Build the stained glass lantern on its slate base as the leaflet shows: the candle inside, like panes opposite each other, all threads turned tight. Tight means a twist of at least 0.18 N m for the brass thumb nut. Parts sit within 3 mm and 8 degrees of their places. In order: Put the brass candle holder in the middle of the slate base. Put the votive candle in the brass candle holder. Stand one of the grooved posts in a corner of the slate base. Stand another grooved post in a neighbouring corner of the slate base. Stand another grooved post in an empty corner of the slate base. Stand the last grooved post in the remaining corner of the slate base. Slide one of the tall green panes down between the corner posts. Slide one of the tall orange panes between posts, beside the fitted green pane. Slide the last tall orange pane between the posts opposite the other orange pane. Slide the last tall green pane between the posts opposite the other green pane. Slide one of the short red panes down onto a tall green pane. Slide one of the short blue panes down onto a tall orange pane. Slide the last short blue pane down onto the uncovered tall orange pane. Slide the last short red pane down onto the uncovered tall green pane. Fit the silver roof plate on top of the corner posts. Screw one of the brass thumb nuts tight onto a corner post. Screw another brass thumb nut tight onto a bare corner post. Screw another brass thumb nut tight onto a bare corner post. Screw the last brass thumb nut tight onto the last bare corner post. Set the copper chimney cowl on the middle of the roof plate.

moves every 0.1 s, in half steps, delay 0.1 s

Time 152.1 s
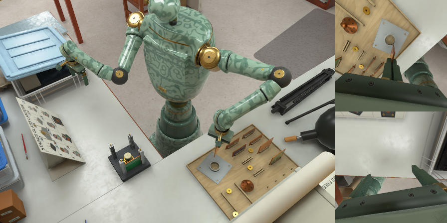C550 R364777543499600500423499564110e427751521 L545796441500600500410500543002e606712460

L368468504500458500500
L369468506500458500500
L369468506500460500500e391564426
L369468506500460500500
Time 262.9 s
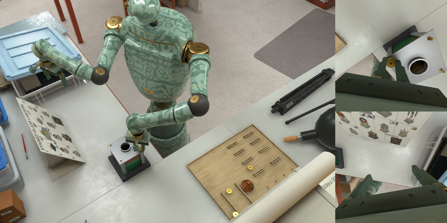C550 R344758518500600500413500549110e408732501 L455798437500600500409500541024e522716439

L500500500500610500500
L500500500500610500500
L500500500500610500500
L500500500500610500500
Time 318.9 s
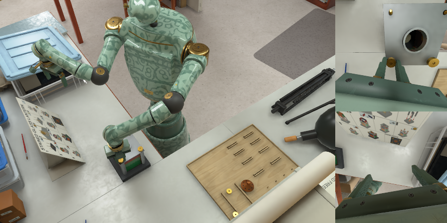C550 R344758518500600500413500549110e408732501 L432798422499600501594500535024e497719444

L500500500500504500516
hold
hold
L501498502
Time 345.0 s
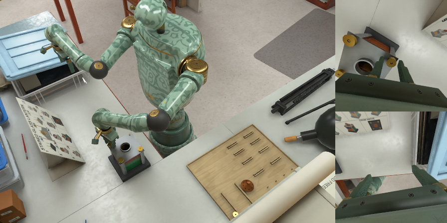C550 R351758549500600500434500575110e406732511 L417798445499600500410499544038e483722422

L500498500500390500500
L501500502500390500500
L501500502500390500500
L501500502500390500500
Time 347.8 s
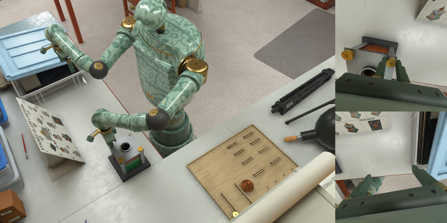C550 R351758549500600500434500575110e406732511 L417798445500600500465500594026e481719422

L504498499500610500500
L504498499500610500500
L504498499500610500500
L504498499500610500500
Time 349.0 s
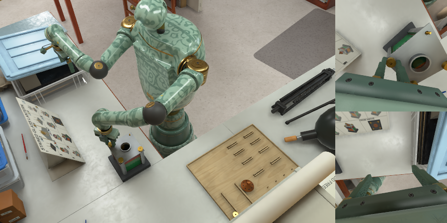C550 R351758549500600500434500575110e406732511 L417798445500600501585501447026e479711424

L501498497498606501500
L501498497498574501500
L501498497500540500500
L501498497500516500500
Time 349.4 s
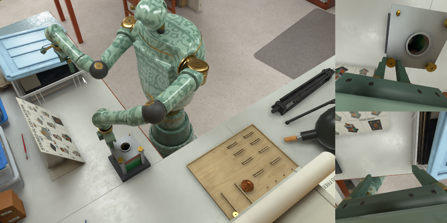C550 R351758549500600500434500575110e406732511 L417798445500600501543501410026e479710425

hold
L501498497498500501500
hold
hold
L501498497500468500512
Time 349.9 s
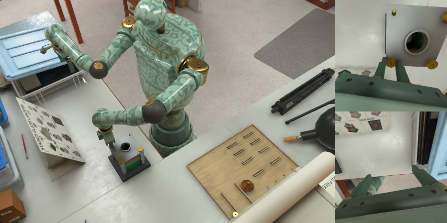C550 R351758549500600500434500575110e406732511 L417798445499600501541501409026e479710425

L501498497500432500500
L502498499500408500500
L501500502500396500500
L501500502500390500500
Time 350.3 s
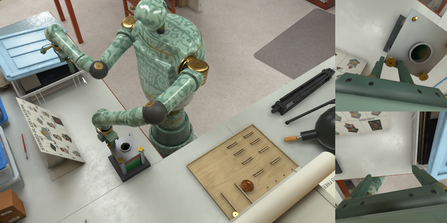C550 R351758549500600500434500575110e406732511 L417798445500600501587501450038e479711424

L500498500500390500500
L500498500500390500500
L501500502500390500500
L501500502500390500500
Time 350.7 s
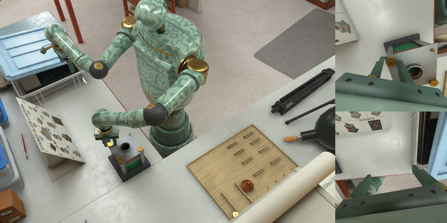C550 R351758549500600500434500575110e406732511 L417798445500600501595500530038e480713423

L500498500498390501500
L500500500498388501500e502504499
L501500502500390500500
L501498502500390500500
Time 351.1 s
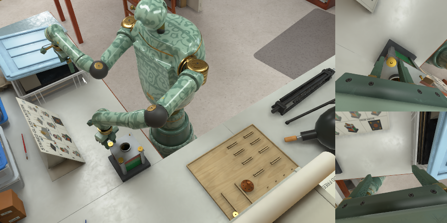C550 R351758549500600500434500575110e406732511 L417798445500600500542500591038e480715423

L500498500500390500500
L500500500500390500500
L501500502500390500500
L501498502500388500500
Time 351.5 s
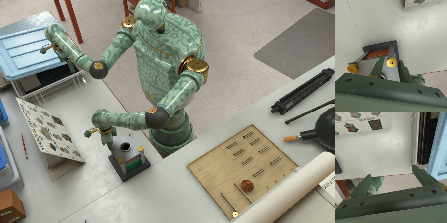C550 R351758549500600500434500575110e406732511 L417798445500600500462500593038e481718422

L500498500498390501500
L500500500498390501500
L501500502500394500500
L503500501500416500500
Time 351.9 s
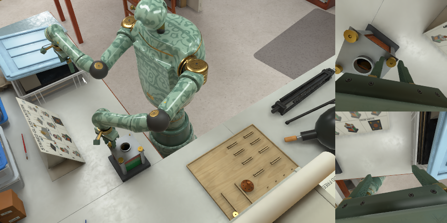C550 R351758549500600500434500575110e406732511 L417798445500600500407500536038e482721422

L500500500500444500500
L501498502500472500500
hold
hold
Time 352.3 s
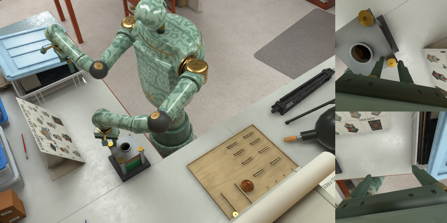C550 R351758549500600500434500575110e406732511 L417798445500600500400500510038e483723422

L500500500500500500500
L500500500500506500462
L501500502500532500500
L501498502500564500500
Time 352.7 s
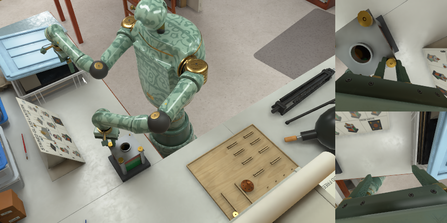C550 R351758549500600500434500575110e406732511 L417798445500600500402500519026e483722422

L503498501500588500500
L503498501500604500500
L503498501500610500500
L503498501500610500500
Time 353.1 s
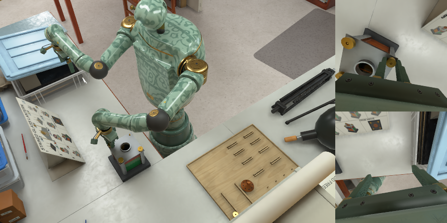C550 R351758549500600500434500575110e406732511 L417798445499600500440499580025e482719422

L503498501500610500500
L503498501500612500500
L504498499500612500500
L504498499499606498500
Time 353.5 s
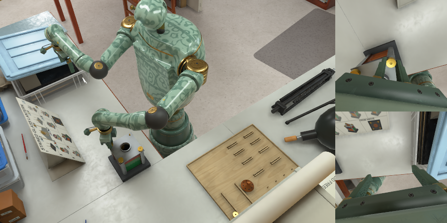C550 R351758549500600500434500575110e406732511 L417798445499600500518500598025e481716423

L504498499499586498500
L504498499500564500500
L504498499500554500500
L503498498500552500500
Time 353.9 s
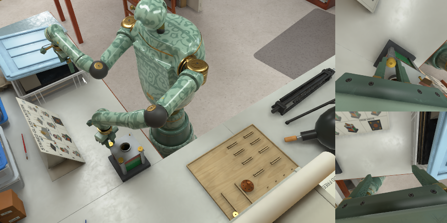C550 R351758549500600500434500575110e406732511 L417798445499600501566500575025e480715423

L503498498499550498500
L503498498497548499500
L503498498500538500500
L500500500500488500500
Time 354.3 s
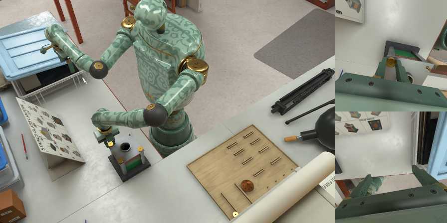C550 R351758549500600500434500575110e406732511 L417798445499600501587500549025e480714424

hold
hold
hold
hold
L502500499500520500500
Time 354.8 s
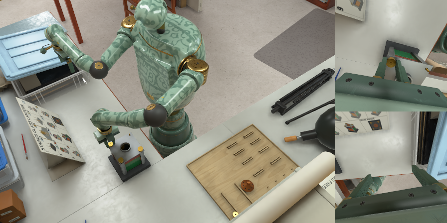C550 R351758549500600500434500575110e406732511 L417798445500600500581500559025e480714424

L502500499500536500500
L500500500500528500500
hold
hold
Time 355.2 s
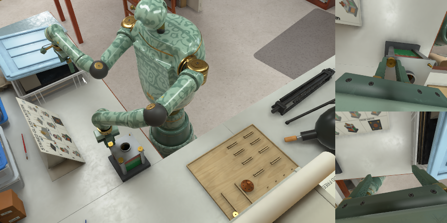C550 R351758549500600500434500575110e406732511 L417798445500600500589500545025e480714424

hold
L500500500500516500500
L500500500500526500500
L500500500500520500500
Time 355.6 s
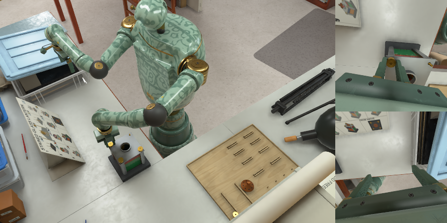C550 R351758549500600500434500575110e406732511 L417798445500600501592500539025e480713424

hold
hold
L500500500500504500516
hold
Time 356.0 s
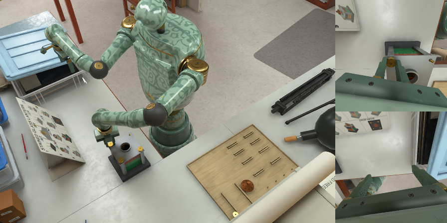C550 R351758549500600500434500575110e406732511 L417798445500600501594500534025e479713424

hold
hold
hold
hold
L503478501
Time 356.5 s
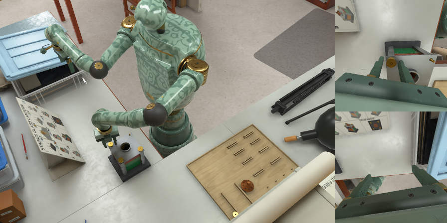C550 R351758549500600500434500575110e406732511 L417798445500600501594500533041e479713424

L508458497500498500500
L529444486500490500500
L559446470500480500500
L590470454500468500500
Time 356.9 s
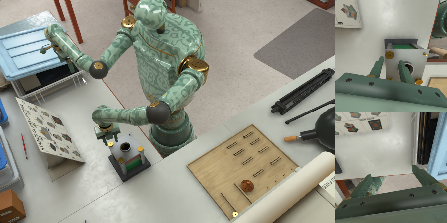C550 R351758549500600500434500575110e406732511 L423788442499600500592501540041e487706420

L612500444500462500500
L621514441502458499500
L623516442501458497500
L623516442501458497500
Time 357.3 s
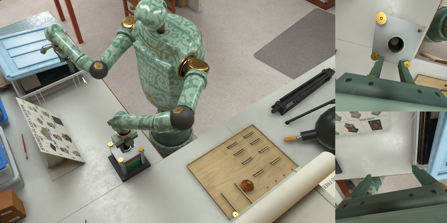C550 R351758549500600500434500575110e406732511 L447789429499600500576501565041e512706412

L621516441499458498500
L623516439499458498500e635528504
L623516439501458497500e635536515
L624516441501458497500e633542529
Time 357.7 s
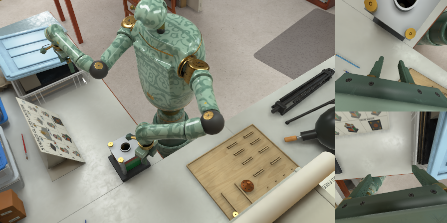C550 R351758549500600500434500575110e406732511 L473792416499600500553500585041e541711412

L624516441499458498500e623538540
L623516439499458498500e612528548
L621518441499458498500e598526553
L623518439501458497500
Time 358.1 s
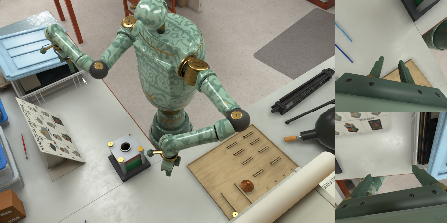C550 R351758549500600500434500575110e406732511 L499796403499600500524500597041e566718422

L623516439501458497500
L625516438499458498500
L623516439499458498500
L624516441499458498500
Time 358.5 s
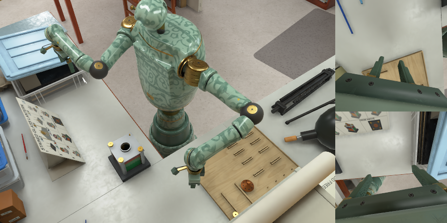C550 R351758549500600500434500575110e406732511 L524799390499600500493499600041e579722433

L623516439499458498500
L623516439499456498500
L623518439499458498500e506508508
L620526442499460498500e495508496
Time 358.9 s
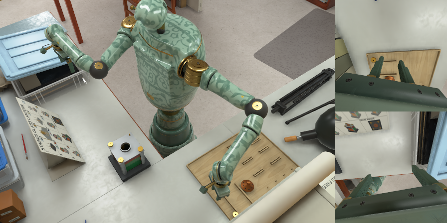C550 R351758549500600500434500575110e406732511 L550803377499600500463499593041e583723437

L610540446499462498500e479496476
L583562459499472498500e459488457
L551574476498484497500e450496450
L526562485498492497500
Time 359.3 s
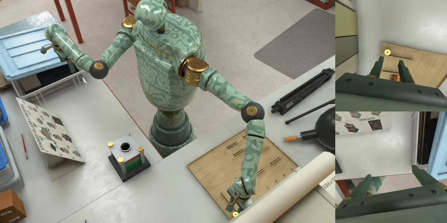C550 R351757549500600500434500575110e406732511 L567815368499600501444498583041e575722429

L513542494
L504524499
L503514501
hold
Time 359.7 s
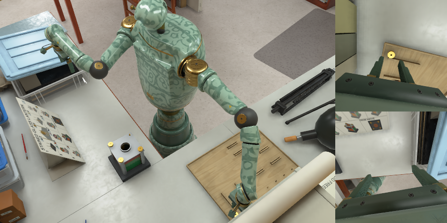C550 R351758549500600500434500575110e406732511 L568822367499600500443499582041e570723425

L500502500
hold
hold
hold
L501514502500498500497
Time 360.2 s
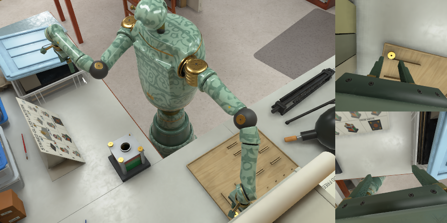C550 R351758549500600500434500575110e406732511 L568822367499600500443499582041e569723425

L499530503498496501500
L499546503
L499554503500498500500e467540483
L500546500500498500500e476542492
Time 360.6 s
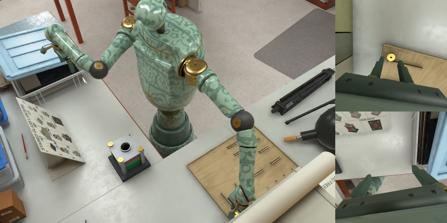C550 R351758549500600500434500575110e406732511 L568830368499600500442499581038e563728421

L502534503
L501516502
hold
hold
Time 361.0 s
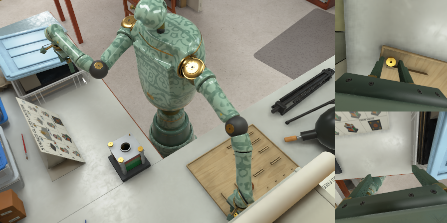C550 R351758550500600500434500575110e406732511 L568835368499600499441500581038e562732421

L499494503
L501476502
L500458500503500501500
L501448502503500501500
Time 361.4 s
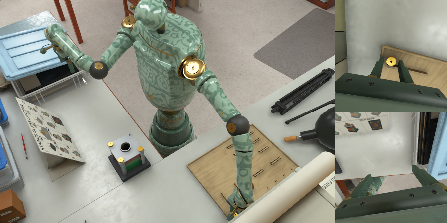C550 R351758549500600500434500575110e406732511 L569832368499600500441500581038e565728422

L501458502
L500474500
L500488500
L499492503
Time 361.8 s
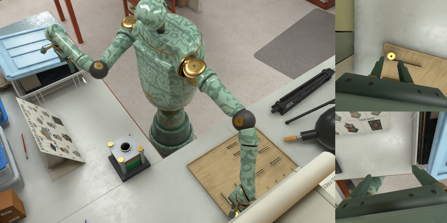C550 R351758549500600500434500575110e406732511 L569824368499600501441499581038e569724424

hold
L500496500
hold
hold
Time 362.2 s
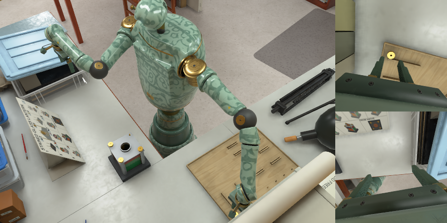C550 R351758549500600500434500575110e406732511 L569824368499600501441499581038e569724425

hold
L500512500
L500528500
L500542500
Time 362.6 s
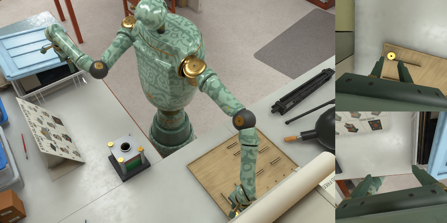C550 R351758549500600500434500575110e406732511 L568827368499600501441499581038e567726423

L501548502
L499540503
L499528503
L500514500
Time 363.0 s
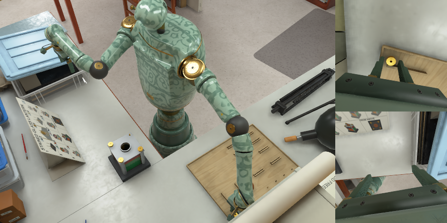C550 R351758549500600500434500575110e406732511 L568835368499600501441499581037e562732421

hold
L500508500500500500500
hold
hold
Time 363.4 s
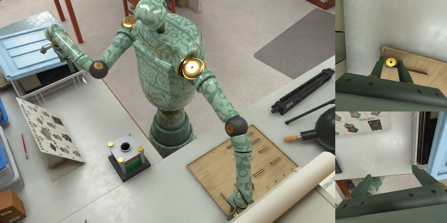C550 R351758549500600500434500575110e406732511 L568835368499600500441500581037e562732421

L502490499
L502472499
L503456501
L502448503
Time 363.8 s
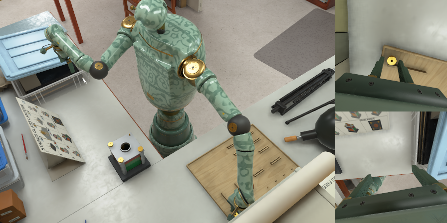C550 R351757549499600500434500575110e406732511 L569830367499600500441499581038e565728422

L501458502
L500474500
L500488500
L500492500
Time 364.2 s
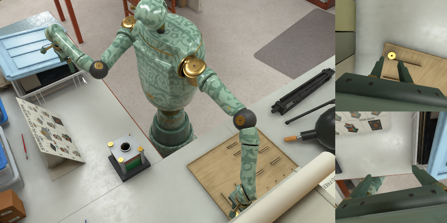C550 R351758549500600500434500575110e406732511 L569824367499600500441499581038e570724425

hold
hold
hold
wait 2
L498518504500500500496
